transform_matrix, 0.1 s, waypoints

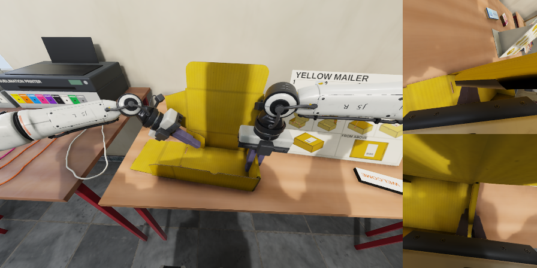R 425 -156 15, 1 0 -100, -14 -99 0, 9. L 508 35 38, 9 -72 -68, -18 -69 70, 0. Base. Camera 153 3 414, 74 3 -67, 4 -100 0
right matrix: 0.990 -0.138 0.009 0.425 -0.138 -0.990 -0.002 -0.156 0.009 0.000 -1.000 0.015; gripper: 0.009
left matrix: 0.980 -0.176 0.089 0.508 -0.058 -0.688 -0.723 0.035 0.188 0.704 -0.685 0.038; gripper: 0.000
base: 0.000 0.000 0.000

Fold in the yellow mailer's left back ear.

right matrix: 0.991 -0.136 0.011 0.424 -0.136 -0.991 -0.002 -0.156 0.011 0.000 -1.000 0.012; gripper: 0.004
left matrix: 0.980 -0.175 0.089 0.494 -0.057 -0.688 -0.723 0.046 0.188 0.704 -0.685 0.049
